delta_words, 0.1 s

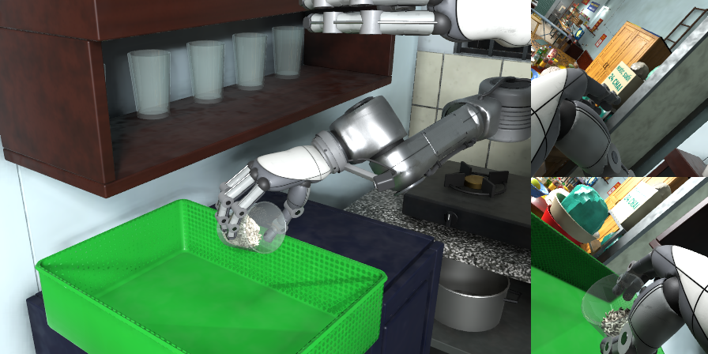R -20 381 732, -47 88 1, -80 -42 -44, 56, tips 12 13 134, 25 85 135, 7 87 135, -11 85 131. L 79 34 504, -78 14 61, 63 13 77, 104, tips 9 10 133, 25 -112 135, 7 -113 135, -11 -113 131. Camera 539, 0 38 93, 100 0 0

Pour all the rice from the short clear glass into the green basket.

R left 2 near 3 tipaway 6 ccw 4 tipleft 5 close 14t500530495i499482497m500492499r500495499 L right 0 tipaway 0
